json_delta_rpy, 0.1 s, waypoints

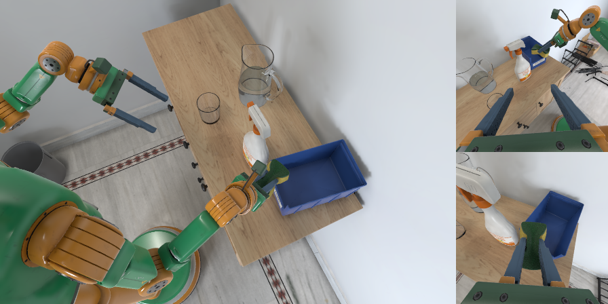R 360 -386 979, 65 -29 -71, -41 -91 -1, 25. L 383 -78 1099, 10 -77 -63, -99 -13 0, 80. Camera 117 -381 1673, 36 16 -92, 36 -93 -2

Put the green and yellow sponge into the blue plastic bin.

{"right": {"position": {"x": 52.1, "y": -79.1, "z": -0.4}, "rotation": {"roll": -0.3, "pitch": -0.2, "yaw": -15.4}, "grip": 0.27}, "left": {"position": {"x": -0.6, "y": -0.9, "z": 0.0}, "rotation": {"roll": -0.2, "pitch": 0.0, "yaw": 0.5}}}
